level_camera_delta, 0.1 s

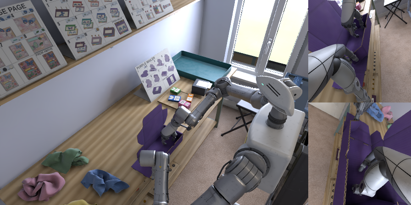R 84 1150 1045, 8 98 19, -89 15 -42, 26, tips 14 20 134, 16 77 134, 7 47 80, -11 44 71. L -5 1127 824, 6 100 -6, -8 -6 -100, 73, tips 9 10 133, 17 -111 135, 7 -47 80, -10 -43 71. Base. Camera 1172, -1 62 78, 100 1 0

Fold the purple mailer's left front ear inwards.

R504512502501500497504t500500500i500507502m500499500r500500499 L499500535498499493501t500500500i499498499m500500500r500500500 B500500500
